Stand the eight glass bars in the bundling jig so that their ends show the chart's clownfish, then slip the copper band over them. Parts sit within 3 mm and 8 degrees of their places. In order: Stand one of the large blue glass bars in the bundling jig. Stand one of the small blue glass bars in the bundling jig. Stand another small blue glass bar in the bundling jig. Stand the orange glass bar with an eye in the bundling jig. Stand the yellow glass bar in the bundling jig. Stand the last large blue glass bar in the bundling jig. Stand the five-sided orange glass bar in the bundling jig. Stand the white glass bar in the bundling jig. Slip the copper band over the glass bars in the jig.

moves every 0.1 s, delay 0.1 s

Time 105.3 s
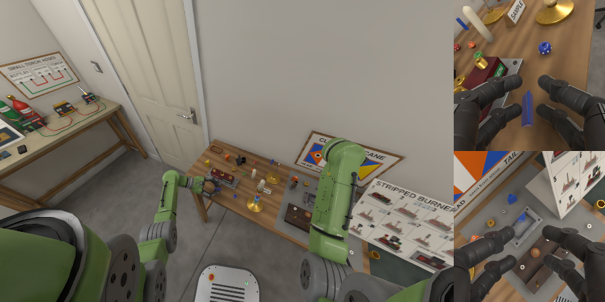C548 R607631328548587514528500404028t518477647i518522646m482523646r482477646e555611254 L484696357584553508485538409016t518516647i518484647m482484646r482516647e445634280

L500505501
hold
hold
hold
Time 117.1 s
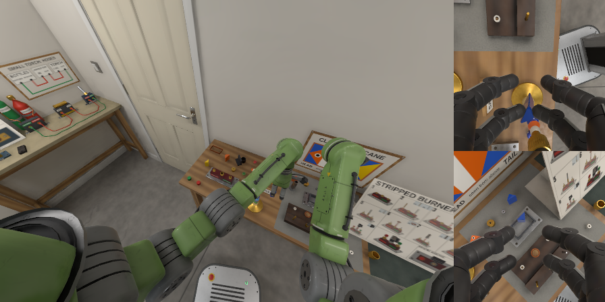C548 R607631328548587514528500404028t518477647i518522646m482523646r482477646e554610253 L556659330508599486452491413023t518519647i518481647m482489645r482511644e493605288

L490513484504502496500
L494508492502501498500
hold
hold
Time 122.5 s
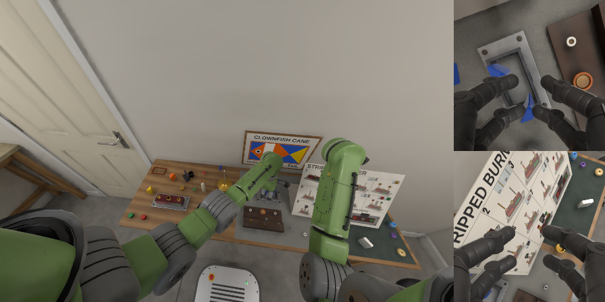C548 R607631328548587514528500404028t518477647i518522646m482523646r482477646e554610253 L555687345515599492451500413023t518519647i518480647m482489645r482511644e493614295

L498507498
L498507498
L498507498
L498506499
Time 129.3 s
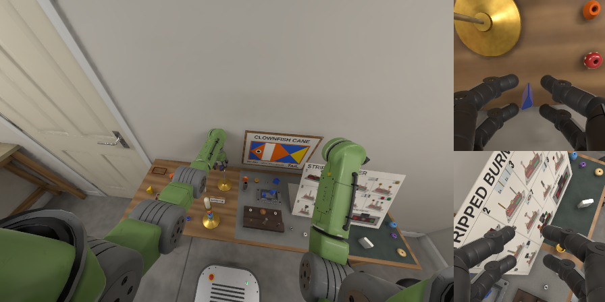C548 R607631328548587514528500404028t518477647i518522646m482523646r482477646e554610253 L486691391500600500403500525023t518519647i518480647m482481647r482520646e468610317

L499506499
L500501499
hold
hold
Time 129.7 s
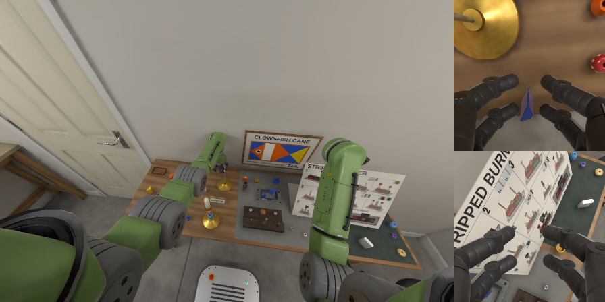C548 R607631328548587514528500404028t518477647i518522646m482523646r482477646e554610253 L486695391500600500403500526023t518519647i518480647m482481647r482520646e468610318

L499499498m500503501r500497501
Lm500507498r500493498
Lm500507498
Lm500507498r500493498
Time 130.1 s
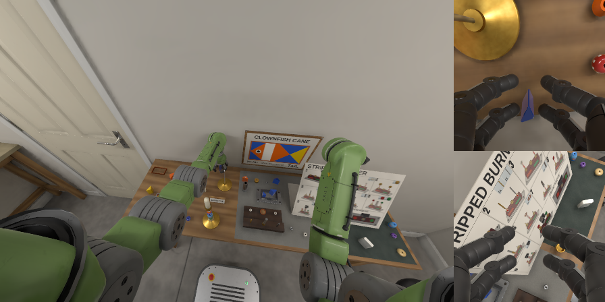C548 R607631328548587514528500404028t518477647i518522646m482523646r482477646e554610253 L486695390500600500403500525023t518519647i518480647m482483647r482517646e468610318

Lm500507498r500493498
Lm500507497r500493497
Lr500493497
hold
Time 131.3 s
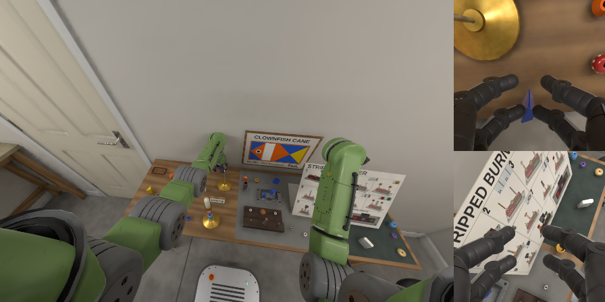C548 R607631328548587514528500404028t518477647i518522646m482523646r482477646e554610253 L486695390500600501403500525023t518519647i518480647m482489645r482511644e468610318

L499487498
L499473498500501500500
L499463498500502500500
L501456497500503500500e499499494
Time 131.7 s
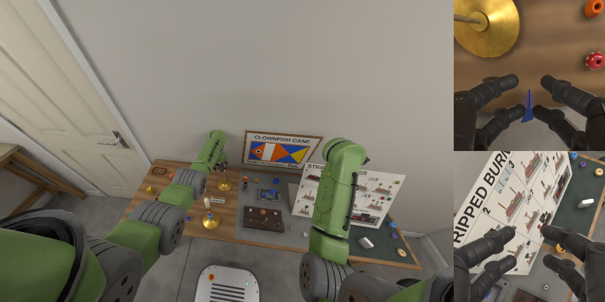C548 R607631328548587514528500404028t518477647i518522646m482523646r482477646e554610253 L486689390500600501403500526023t518519647i518480647m482489645r482511644e468612316

L505453493502503499500e500504490
L511454489505504498500
L520461483508504497500
L528468478510504497500
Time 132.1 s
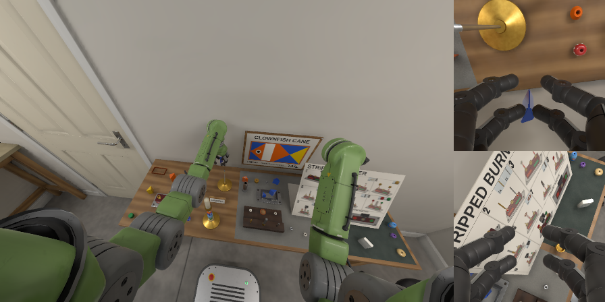C548 R607631328548587514528500404028t518477647i518522646m482523646r482477646e554611253 L489670388502600506405500531023t518519647i518480647m482489645r482511644e468615310

L534477474508504497500
L537485472505503497500
L539492472502503498500
L541496472500504498500
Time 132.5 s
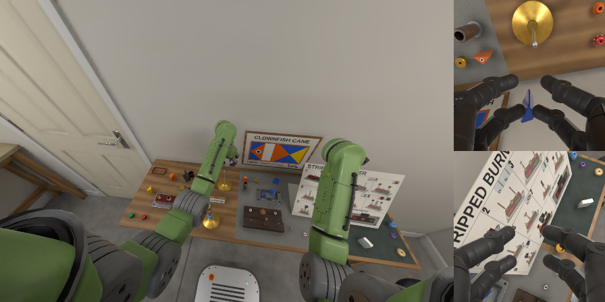C548 R607631328548587514528500404028t518477647i518522646m482523646r482477646e554611253 L503660378507598518407500536023t518519647i518480647m482489645r482511644e471620299

L541499471499504498500
L540500471499504499500
L539500471499504499500
L539501471498504499500
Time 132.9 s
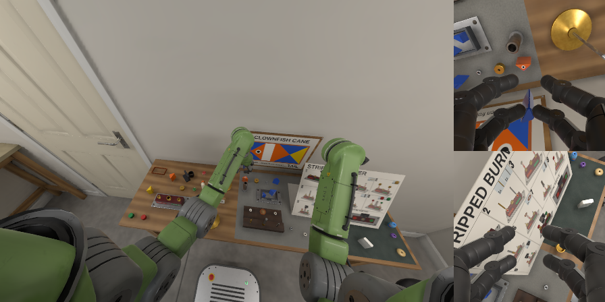C548 R607631328548587514528500404028t518477647i518522646m482523646r482477646e554611253 L522659366510598518409502541023t518519647i518480647m482489645r482511644e477621292

L539505471497504500500
L538510473496504501500
L535519476494504503500
L530526480493503505500
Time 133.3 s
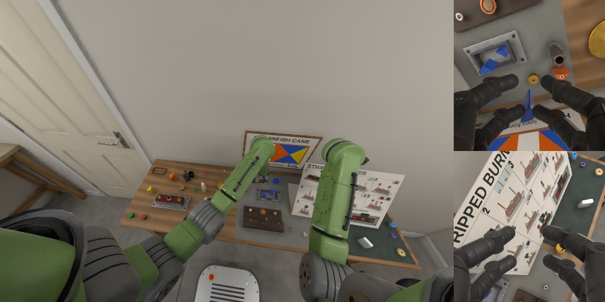C548 R607631328548587514528500404028t518477647i518522646m482523646r482477646e554611254 L539662354510599513411503546023t518519647i518480647m482489645r482511644e484620289

L519532487494503505500
L509535493495503504500
L502533497497502502500
L498528499500501500500
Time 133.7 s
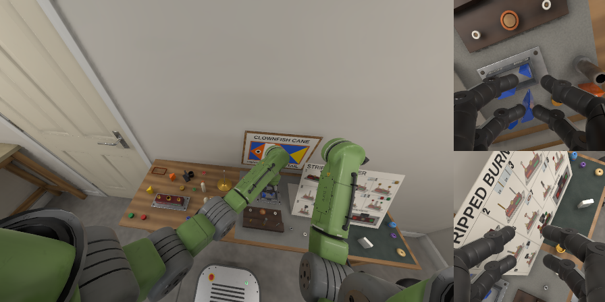C548 R607632328548587514528500404028t518477647i518522646m482523646r482477646e554611253 L548676347502600503413500550023t518519647i518480647m482489645r482511644e492617291

L497521499501501499500
L498515499
L499508500
hold
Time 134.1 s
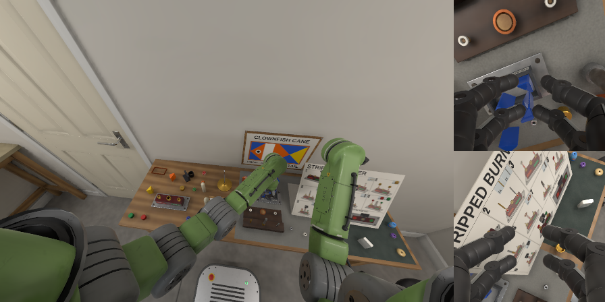C548 R607631328548587514528500404028t518477647i518522646m482523646r482477646e554611253 L549686347502600503414500551023t518519647i518480647m482489645r482511644e493619291

hold
hold
hold
hold
L498499499
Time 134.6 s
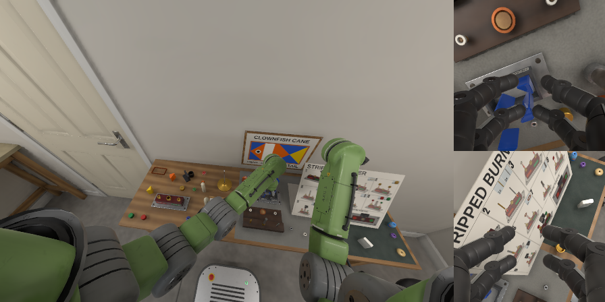C548 R607631328548587514528500404028t518477647i518522646m482523646r482477646e554611253 L549687347502600503414500551023t518519647i518480647m482489645r482511644e492619291

L498499500
hold
hold
hold
L498501501
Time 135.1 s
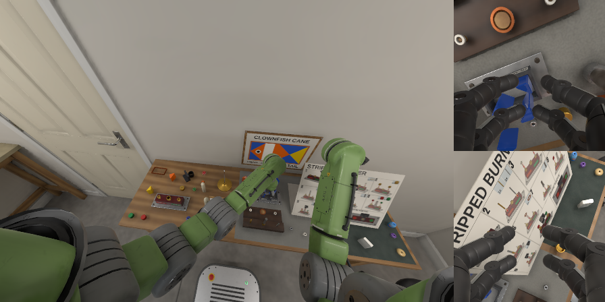C548 R607631328548587514528500404028t518477647i518522646m482523646r482477646e554611253 L548687348502600503414500551023t518519647i518480647m482489645r482511644e492619292

L497503502500499500500
L497505502
L498506500
L498507499
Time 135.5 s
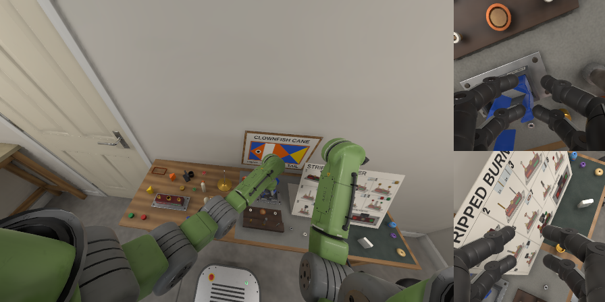C548 R607631328548587514528500404028t518477647i518522646m482523646r482477646e554611253 L548689349502600503414500551023t518519647i518480647m482489645r482511644e492619292

L498507500
L498508500
L499507500
L499505500
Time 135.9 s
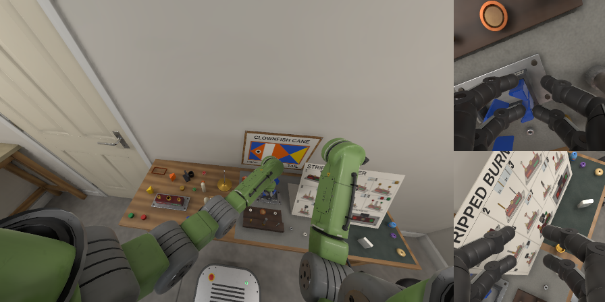C548 R607631328548587514528500404028t518477647i518522646m482523646r482477646e554611253 L548693349501600503414500551023t518519647i518480647m482489645r482511644e492620293

L498504499
hold
L499500499
hold
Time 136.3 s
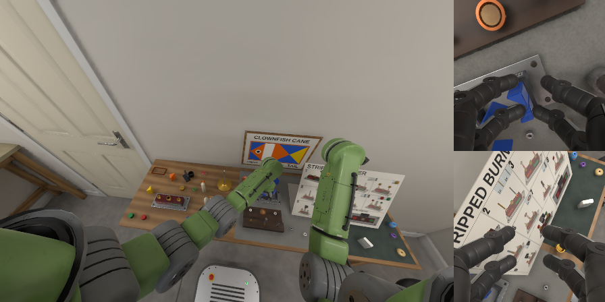C548 R607631328548587514528500404028t518477647i518522646m482523646r482477646e554611253 L547694349502600503414500551023t518519647i518480647m482489645r482511644e493620293

hold
Lm500497499r500503499
hold
Lr500503499
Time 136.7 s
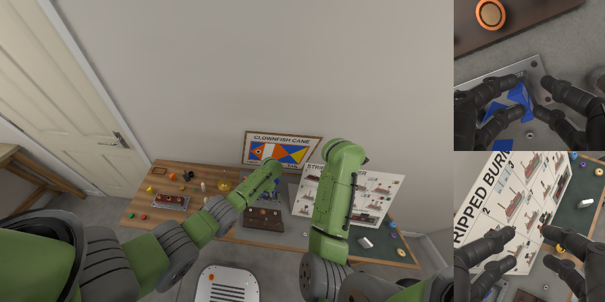C548 R607631328548587514528500404028t518477647i518522646m482523646r482477646e554611253 L548694349502600503414500551023t518519647i518480647m482488644r482512644e493620293

Lm500496500r500504500
Lm500494502r500507502
Lm500496502r500504502
Lr500501501
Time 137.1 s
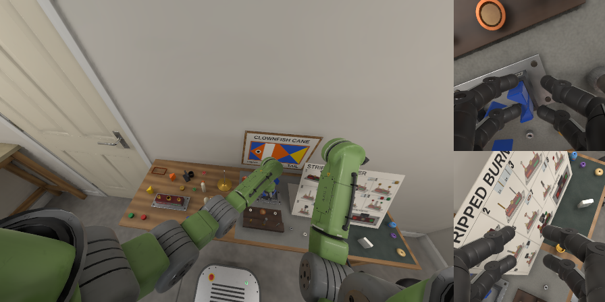C548 R607631328548587514528500404028t518477647i518522646m482523646r482477646e554611253 L548694349502600503414500551023t518519647i518480647m482483645r482518644e493620293

Lm500499501r500500501
Lm500499501r500500501
hold
Lr500501501
hold
L499498499t500503500i500497500m500498500r500503501
L499488499m500497500
L498478499500501500500
L497475499501506499500e497502498
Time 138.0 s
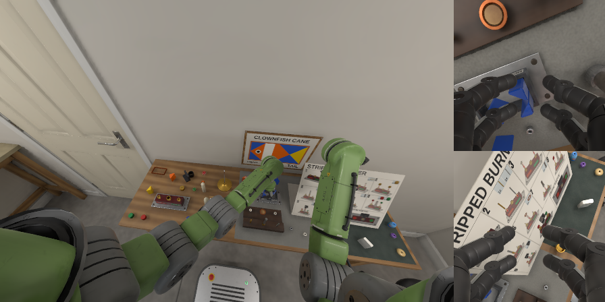C548 R607631328548587514528500404028t518477647i518522646m482523646r482477646e554611253 L548691349502600503414500551028t518522647i518478647m482478647r482521647e492620293

L496475500502512499500e495504497
L493474503502517498500
R499499499 L489473508503522497500
L481476514503525497500
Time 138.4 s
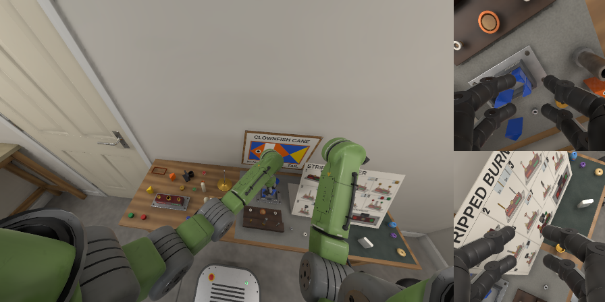C548 R607631328548587514528500404028t518477647i518522646m482523646r482477646e554610254 L546679351506600506426500568029t518522647i518478647m482477647r482522647e490621291

L475480519503527497500
L472487523502527496500
L470493526502527496500
L469497527502528495500
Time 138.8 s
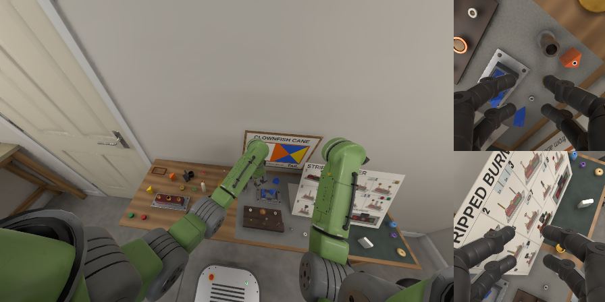C548 R607631328548587514528500404028t518477647i518522646m482523646r482477646e554610254 L535672360514599506460500591029t518522647i518478647m482477647r482522647e483622293

L470500527501528495500
L471504526501527495500
L473506525501526495500
L477511521500524495500
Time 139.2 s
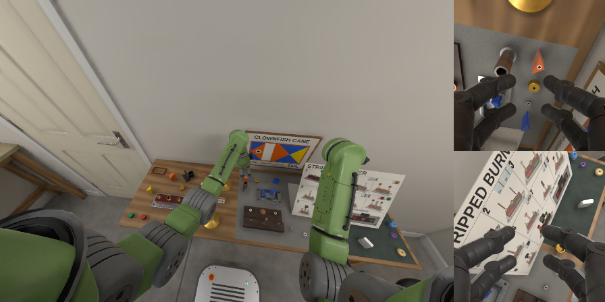C548 R607631328548587514528500404028t518477647i518522646m482523646r482477646e554611253 L523673372523597499501501600029t518522647i518478647m482477647r482522647e476621301

L483514516500521496500
L491515509500517497500
L497513504501512498500
L499508500501506499500
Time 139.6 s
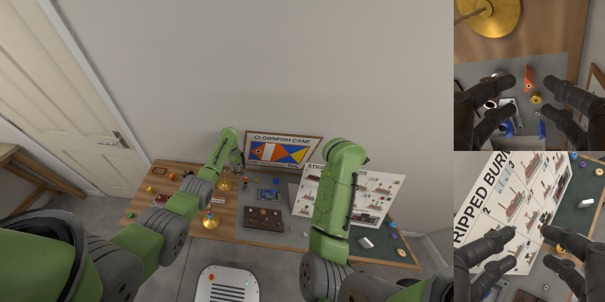C548 R607631328548587514528500404028t518477647i518522646m482523646r482477646e554610253 L518679378527596491530501595029t518522647i518478647m482477647r482522647e474616310

hold
hold
hold
L504506498
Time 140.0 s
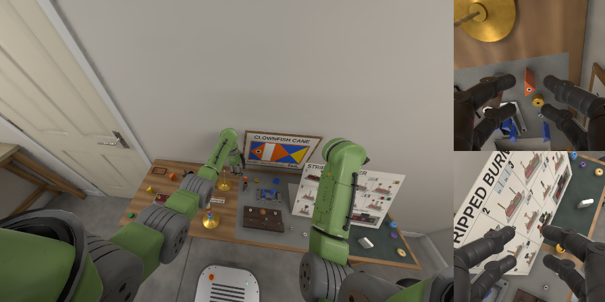C548 R607631328548587514528500404028t518477647i518522646m482523646r482477646e554611253 L517681378527596490533500594029t518522647i518478647m482477647r482522647e474615312

L508513497
L510519496501499501500
L511521496501498501500
L507521496
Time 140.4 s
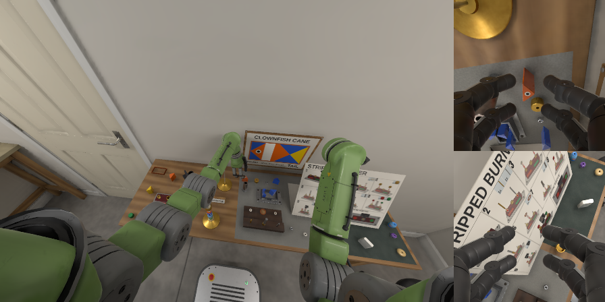C548 R607631328548587514528500404028t518477647i518522646m482523646r482477646e554610253 L521688377526596491532500595029t518522647i518478647m482477647r482522647e476615312

L502518498501499501500
L500515498
L499510498
hold
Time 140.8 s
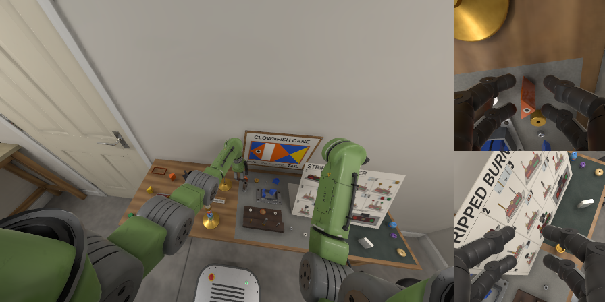C548 R607631328548587514528500404028t518477647i518522646m482523646r482477646e554610253 L523696377525596491531501595029t518522647i518478647m482477647r482522647e478613314

L499500499
hold
L499499498
hold
